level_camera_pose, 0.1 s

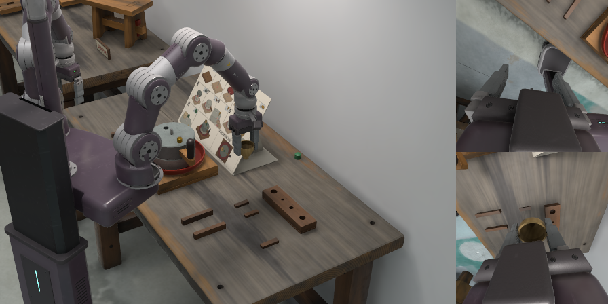R 61 1195 1834, 2 100 0, 85 -2 52, 53. L -543 1151 2096, 0 100 0, 81 0 -59, 94. Base. Camera 1395, 0 55 83, 100 0 0
R515799709502600500585498552053 L364788774500600500581500441094 B500500500

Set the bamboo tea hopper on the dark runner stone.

R503794718501600500585499553047
